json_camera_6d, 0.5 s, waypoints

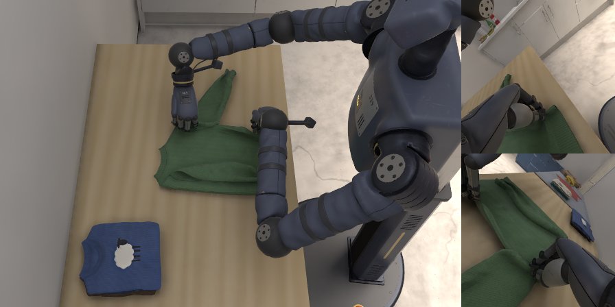R -120 -87 1600, -4 54 84, 12 84 -53, 0, tips 15 40 124, 26 51 126, 3 52 125, -13 47 121, -28 49 109. L 116 -60 1587, -4 55 83, 3 83 -55, 0, tips 16 -44 125, 22 -57 127, 2 -47 126, -13 -47 121, -28 -49 109. Base. Camera 1327, 4 -54 -84
{"right": {"position": [-0.120, -0.087, 1.600], "rotation": [0.992, -0.078, 0.094, 0.116, 0.840, -0.530], "gripper": 0.000, "thumb": [0.015, 0.040, 0.124], "index": [0.026, 0.051, 0.126], "middle": [0.003, 0.052, 0.125], "ring": [-0.013, 0.047, 0.121], "little": [-0.028, 0.049, 0.109]}, "left": {"position": [0.116, -0.060, 1.587], "rotation": [0.999, 0.001, 0.053, 0.029, 0.833, -0.553], "gripper": 0.000, "thumb": [0.016, -0.044, 0.125], "index": [0.022, -0.057, 0.127], "middle": [0.002, -0.047, 0.126], "ring": [-0.013, -0.047, 0.121], "little": [-0.028, -0.049, 0.109]}, "base": [0.000, 0.000, 0.000]}

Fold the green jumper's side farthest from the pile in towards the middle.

{"right": {"position": [-0.128, -0.084, 1.585], "rotation": [0.995, -0.055, 0.079, 0.087, 0.861, -0.502], "gripper": 0.000, "thumb": [0.019, 0.067, 0.112], "index": [0.019, 0.035, 0.119], "middle": [0.005, 0.044, 0.121], "ring": [-0.013, 0.047, 0.121], "little": [-0.028, 0.050, 0.109]}, "left": {"position": [0.119, -0.058, 1.582], "rotation": [0.999, -0.001, 0.049, 0.027, 0.854, -0.519], "gripper": 0.000, "thumb": [0.018, -0.074, 0.112], "index": [0.020, -0.037, 0.119], "middle": [0.005, -0.039, 0.122], "ring": [-0.013, -0.047, 0.121], "little": [-0.028, -0.050, 0.109]}, "base": [0.000, 0.000, 0.000]}
